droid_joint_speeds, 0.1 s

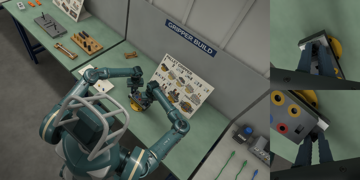R joints 89 25 -92 80 90 -87 22, 526 -103 111, 0 1 -100, 55 -83 0, 13. L joints 98 3 -113 52 -69 78 79, 578 29 109, 0 0 -100, 55 -84 -1, 13. Torso joints 461. Base. Camera -185 -212 1253, 55 17 -82, 44 -89 11

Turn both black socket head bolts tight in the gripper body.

[0.10, 0.03, -0.17, -0.01, 0.12, 0.12, -1.95, 0.88, 0.13, -0.01, -0.31, 0.09, 0.30, -0.17, 1.89, 0.79, 0.009, 0.000, 0.000, 0.00]
